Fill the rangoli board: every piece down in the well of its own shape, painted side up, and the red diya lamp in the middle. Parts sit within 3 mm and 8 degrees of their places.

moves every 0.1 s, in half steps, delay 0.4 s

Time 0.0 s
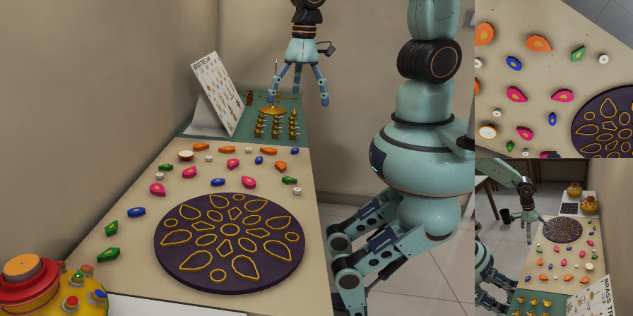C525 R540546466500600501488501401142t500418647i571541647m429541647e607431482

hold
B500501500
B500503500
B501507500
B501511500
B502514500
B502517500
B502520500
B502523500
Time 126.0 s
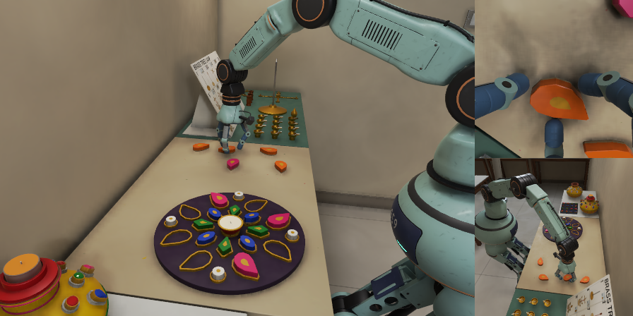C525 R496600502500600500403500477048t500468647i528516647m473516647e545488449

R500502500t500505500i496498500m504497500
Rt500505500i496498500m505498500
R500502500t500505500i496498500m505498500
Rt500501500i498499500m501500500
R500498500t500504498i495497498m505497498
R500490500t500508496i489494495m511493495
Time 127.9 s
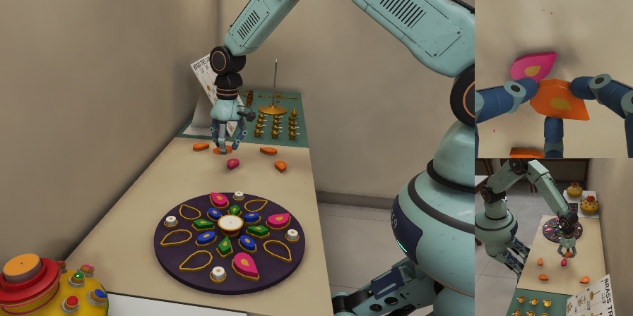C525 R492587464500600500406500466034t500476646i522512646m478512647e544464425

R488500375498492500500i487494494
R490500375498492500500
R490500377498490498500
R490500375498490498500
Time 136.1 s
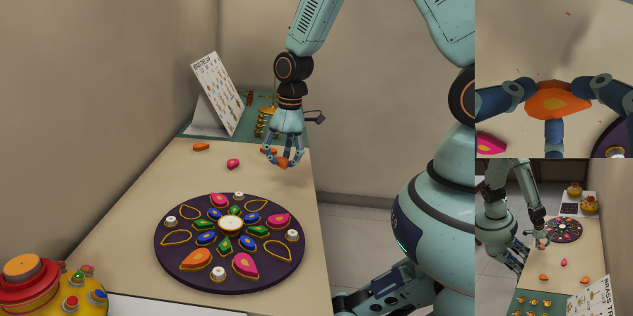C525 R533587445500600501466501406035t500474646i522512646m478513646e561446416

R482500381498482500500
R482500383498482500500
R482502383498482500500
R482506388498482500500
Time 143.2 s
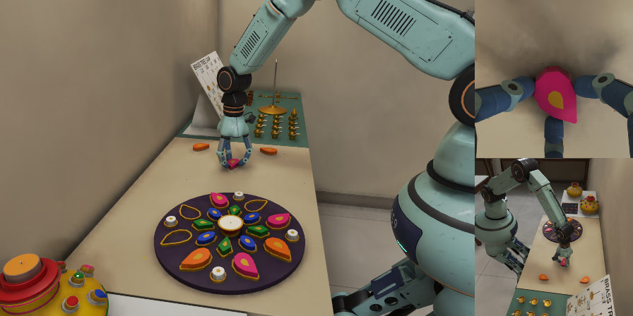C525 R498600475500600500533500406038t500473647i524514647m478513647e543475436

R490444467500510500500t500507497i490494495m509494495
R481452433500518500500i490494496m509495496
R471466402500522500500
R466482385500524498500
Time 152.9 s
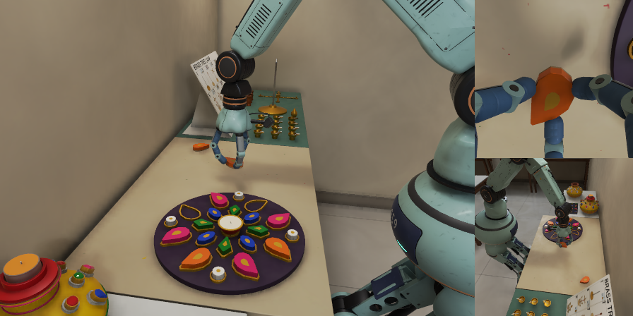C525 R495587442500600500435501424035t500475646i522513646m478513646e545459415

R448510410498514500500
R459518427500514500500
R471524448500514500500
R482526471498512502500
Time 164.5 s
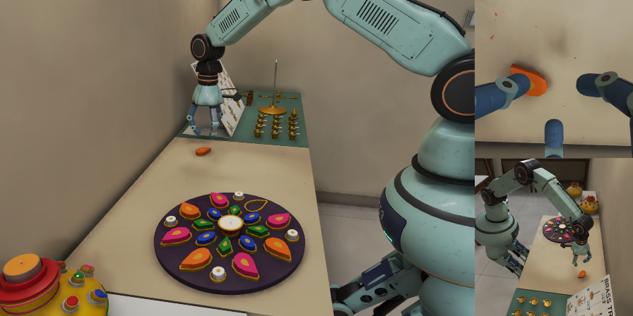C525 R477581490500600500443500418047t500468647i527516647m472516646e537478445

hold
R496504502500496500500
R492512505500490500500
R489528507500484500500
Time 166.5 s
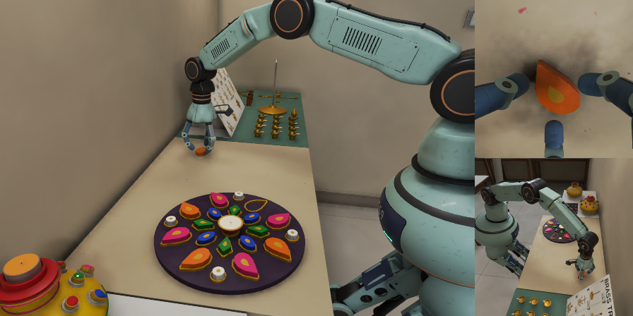C525 R472599497500600500466500406048t500468647i528516647m472516646e532495450

R500502500t500505500i496498500m504498500
R500504500
Rt500505500i496498500
R500502500t500505500i496498500m504498500
Rt500505500i496498500m504498500
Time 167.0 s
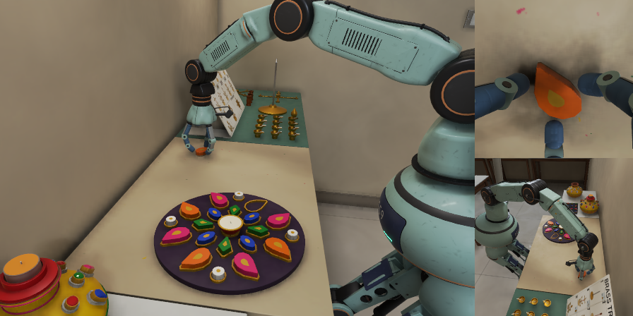C525 R472600497500600500466500406047t500469647i527516647m472516646e532496450

R500498500t500501500i499499500m504498500
R500488498t500503498i495497498m504497498
R502478496t500508497i490494496m509494496
R505458488t500512495i485492493m513492494
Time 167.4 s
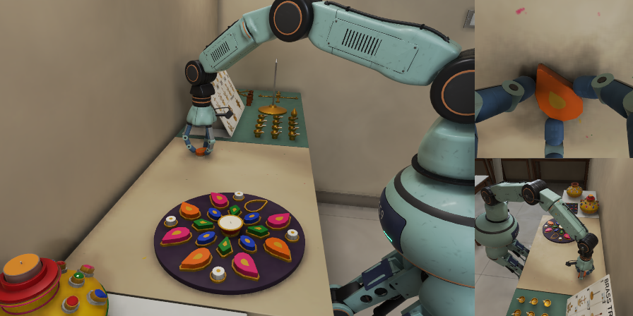C525 R472600497500600500466500406037t500475647i523514647m476514647e532496450

R512446475500502500500t500511496
R528450444m513494495
R542464415500502500500i487491494
R549478395
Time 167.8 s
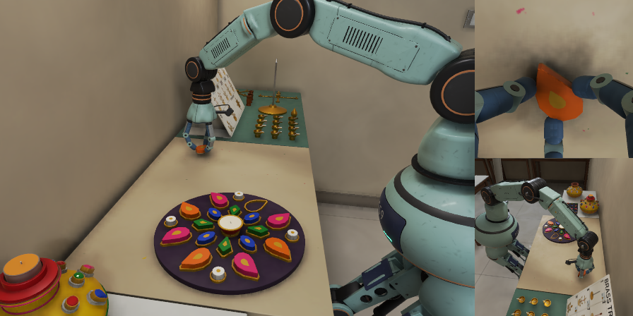C525 R473597497500600500466500406035t500475646i523513647m477513646e532494450

R552492389498502498500
R554498389498504498500
R554500389
R554500385498502498500
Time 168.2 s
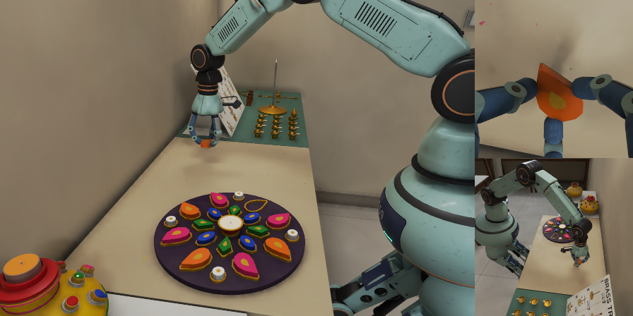C525 R479587482499600501465500406034t500476646i522513646m477513646e536476442

R554500387498502498500
R554502389
R554502387500504500500
R551502391
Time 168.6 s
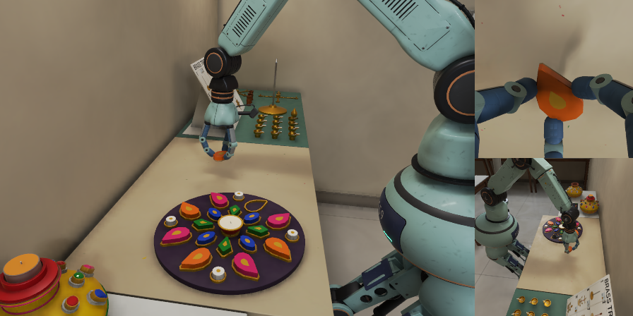C525 R493587454500600500463500407034t500476646i522513646m478513646e543458426

R549506397498502498500
R540516417498502498500
R530522436498502500500
R519524461498502500500m513495495
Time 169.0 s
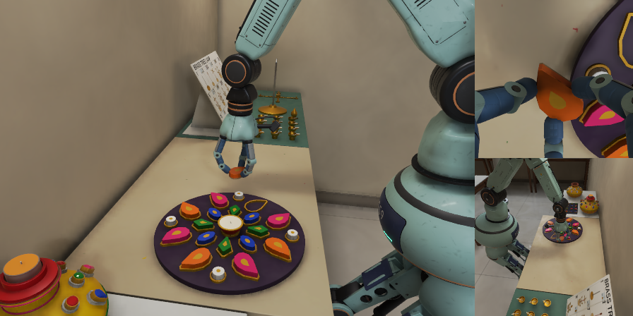C525 R503587433499600501461501408034t500476646i522513646m478513646e546452417

R507520482
R500512496
R500504500
hold
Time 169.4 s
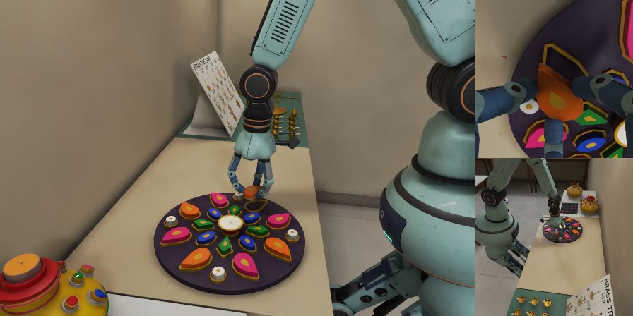C525 R511590416499600500460500408034t500476646i522513646m478513646e548449409

hold
R502508502500498500500
R504516504500494500500
R502516502
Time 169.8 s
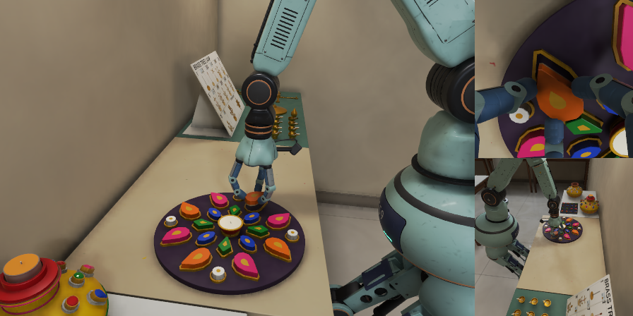C525 R512593415500600500459500409034t500476646i522513646m478513646e546450408

R500514500
R500510500
R500508500
hold
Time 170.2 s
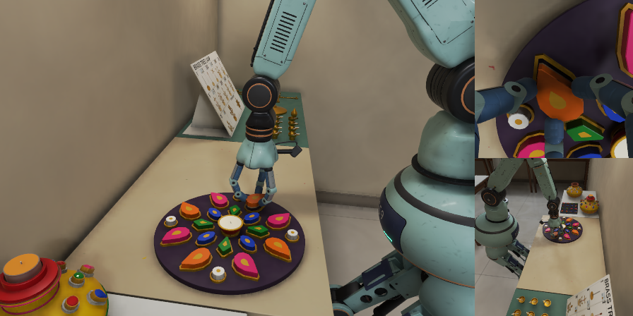C525 R512595415500600500462500408034t500476646i522513646m478513646e544452409

R500502500
hold
hold
R500498500t500507497i490494496m510497496
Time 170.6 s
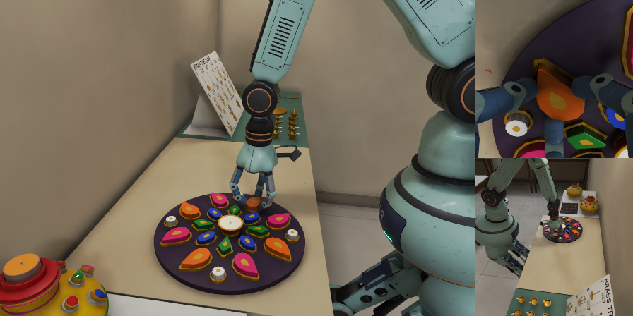C525 R512597415500600500462500408034t500476646i522513646m478513646e543453409

Rt500502499i496498499m504499499
R500496500t500499500i501500500m499500500
R500494500t500497500i502501500m497501500
R500488500t500495500i504502500m495502500
R502478500t500493500i504503500m495503500
R502458502t500495500i503502500m497502500
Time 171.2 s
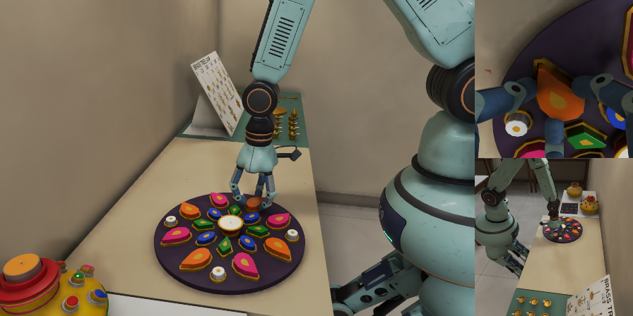C525 R512597415500600500462500408035t500476646i523513647m478513646e543453409

R501436508
R502418522
R505412542
R509434571
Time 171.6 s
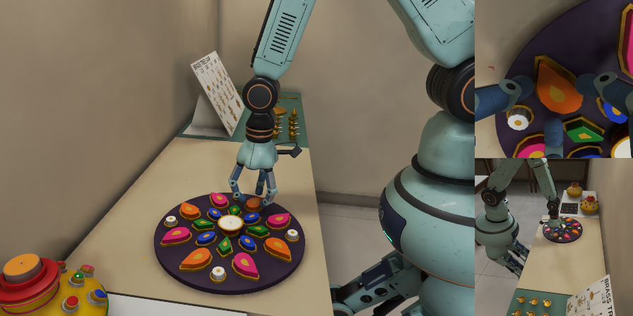C525 R512593415500600500462500408046t500469646i527515647m473516646e548449409

R512462593
R510484593
R509498575
R505502550
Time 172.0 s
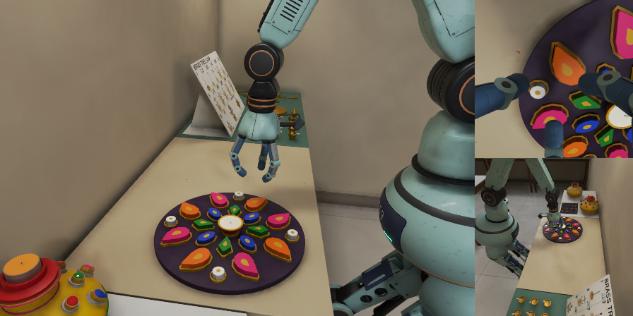C525 R513577420499600500462500408048t500468646i528516647m472516646e559441409

R504502528
R501500514
hold
hold
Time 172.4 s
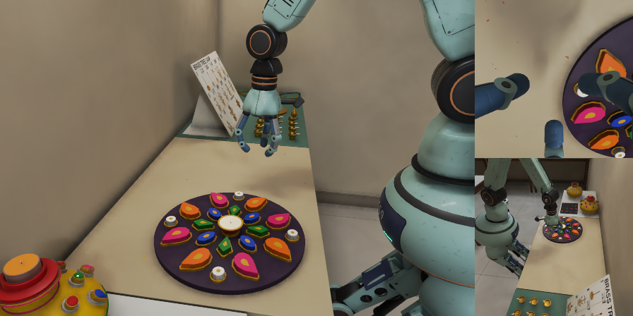C525 R515572439500600499462499408048t500468646i528516647m472516646e562440415

hold
hold
hold
hold
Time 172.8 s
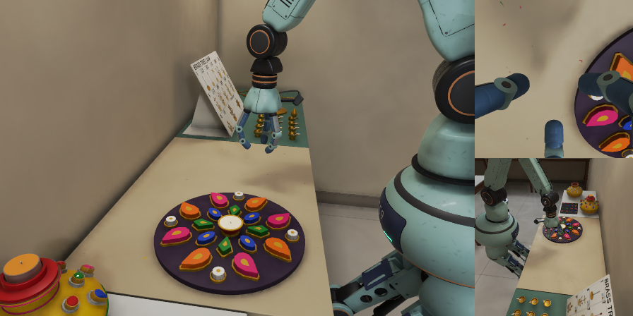C525 R516572443500600500462500408048t500468646i528516647m472516646e562441416

hold
hold
hold
hold
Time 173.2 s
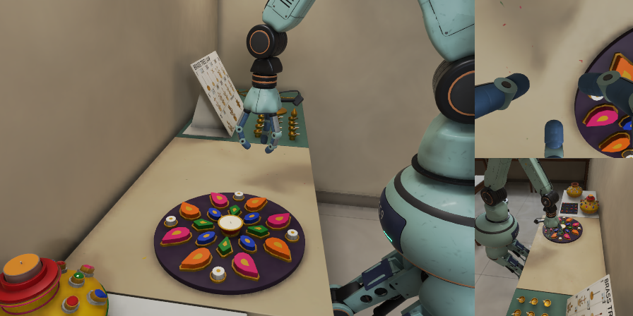C525 R516572443500600500462500408048t500468646i528516647m472516646e562441416

hold
hold
hold
hold
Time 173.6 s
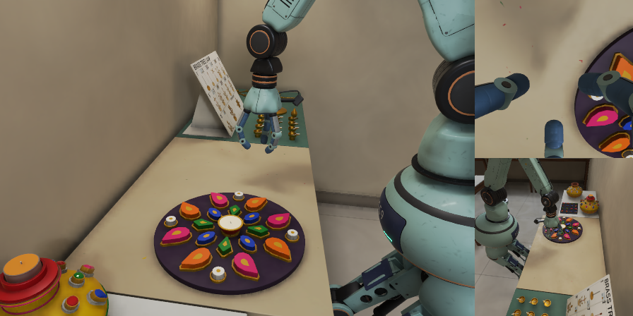C525 R516572443500600500462500408048t500468646i528516647m472516646e562441416

done
